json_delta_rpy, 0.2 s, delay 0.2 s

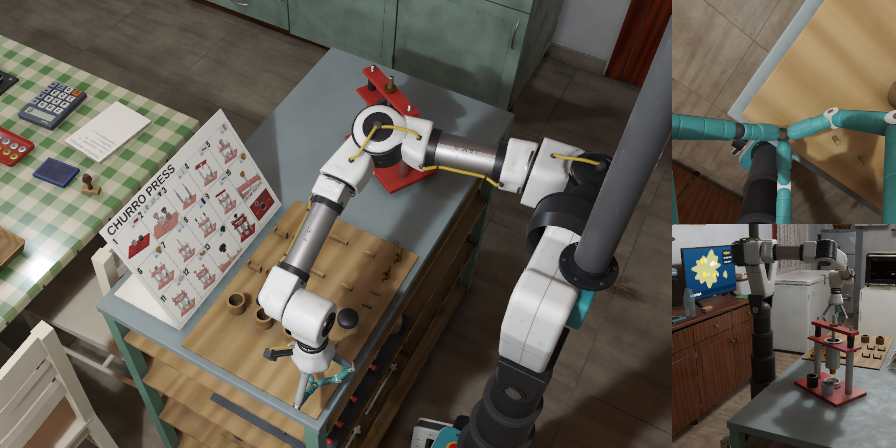R 366 191 32, 0 0 -100, 14 -99 0, 9, tips 0 -11 167, 9 5 168, -10 6 168. Base. Camera -22 767 1461, 31 -54 -78, -87 -50 0

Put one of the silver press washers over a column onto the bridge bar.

{"arm": {"position": {"x": 14.7, "y": -43.5, "z": 16.7}, "rotation": {"roll": 0.0, "pitch": 0.3, "yaw": -0.4}, "grip": 0.00}}
